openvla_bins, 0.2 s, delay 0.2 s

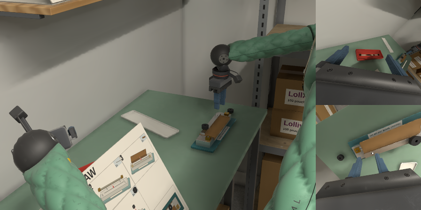R 254 -4 1571, 3 91 42, -58 36 -73, 39. L -266 85 921, -19 -2 98, 92 -35 17, 110. Base. Camera 1584, -3 -91 -42

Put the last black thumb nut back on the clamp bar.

144 121 153 125 60 97 91 128 128 128 128 128 128 255 128 128 128
